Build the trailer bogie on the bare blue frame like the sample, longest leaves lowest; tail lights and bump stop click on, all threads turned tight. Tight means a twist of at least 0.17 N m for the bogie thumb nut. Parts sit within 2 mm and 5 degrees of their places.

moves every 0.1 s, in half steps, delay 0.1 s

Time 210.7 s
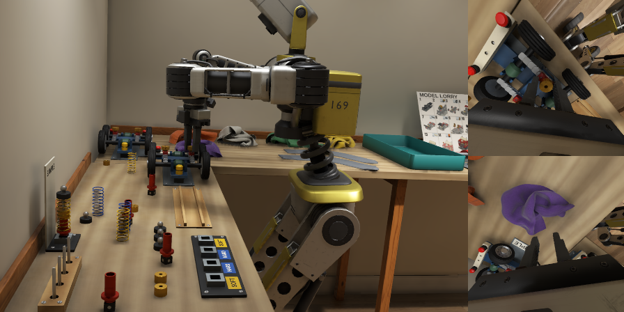C512 R475559698500600500585500447029e544520711 L476574619500600500574500433030e475517547

L500500500500430500500
L500500500500474500500
hold
hold
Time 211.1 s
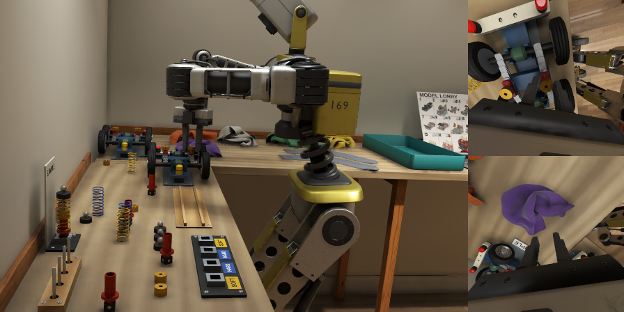C512 R475559698500600500585500447029e544520711 L476574619500600500595500469030e475517547

hold
hold
L500502500
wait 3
L500500500500550500470
L500500500500600500500
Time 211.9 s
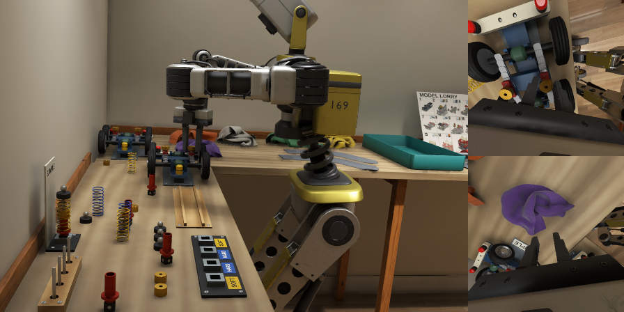C512 R475559698500600500585500447029e544520711 L476574619500600500594500465026e475517547

L500500500500618500500
L500500500500620500500
L500500500500620500500
L500500500500620500500
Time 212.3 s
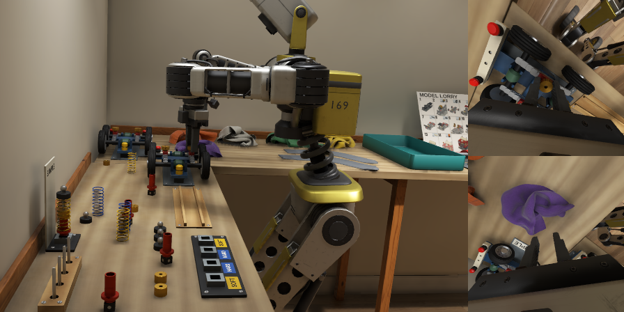C512 R475559698500600500585500447029e544520711 L476574619500600500543500410023e475516547

L500500500500620500500
L500500500500620500500
L498500501500620500500
L498500501500620500500
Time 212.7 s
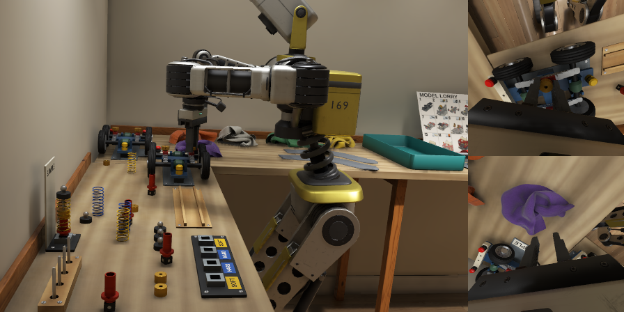C512 R475559698500600500585500447029e544520711 L476574619500600500456500410023e475516547

L498500501501620502500
L498500501501618502500
L500500500500618500500
L500500500500620500500
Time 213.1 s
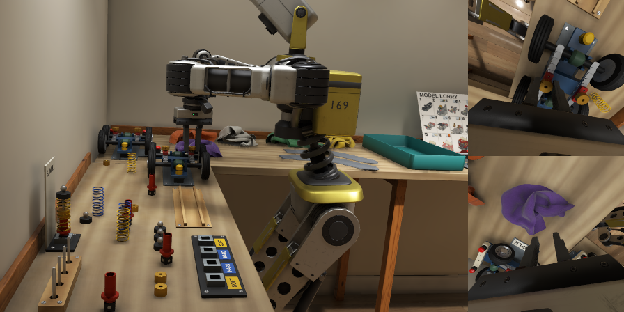C512 R475559698500600500585500447029e544520711 L476574619500600500401500489023e475515547

L500500500500620500500
L500500500500620500500
L500500500501620502500
L500500500501620502500
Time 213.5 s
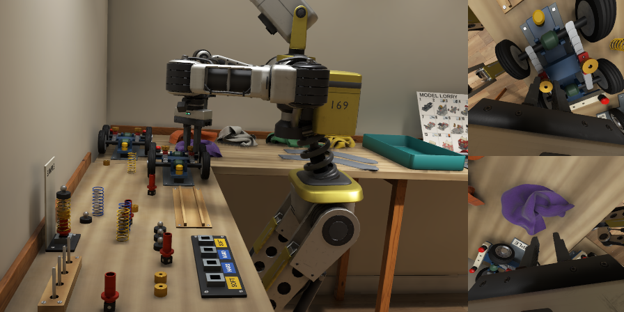C512 R475559698500600500585500447029e544520711 L476574619500600500429500571023e475514547

L500500500500620500500
L500498500500620500500
L500498500500620500500
L500498500500620500500
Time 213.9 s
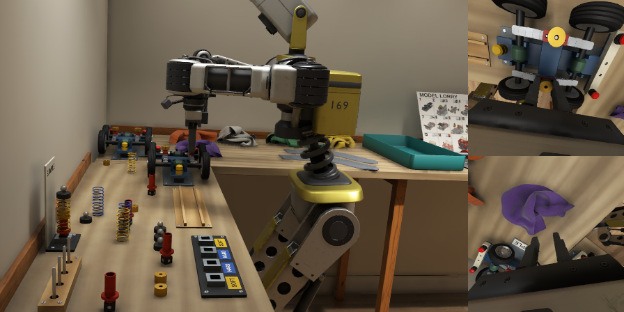C512 R475560698500600500585500447029e544520711 L476574619500600500500500600023e475514547

L500498500500620500500
L500498500500620500500
L500498500500620500500
L500498500501612502500
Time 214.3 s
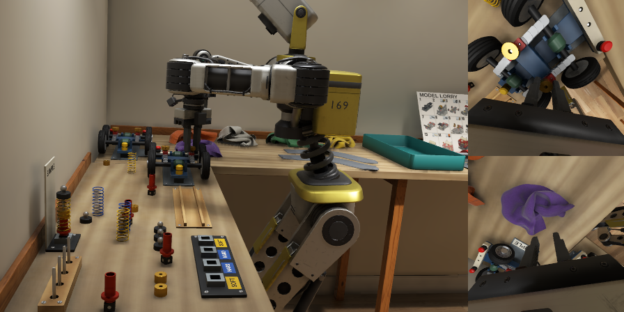C512 R475560698500600500585500447029e544520711 L476574619500600500585500553023e475514547

L500498500501570502500
L500498500500526500500
hold
hold
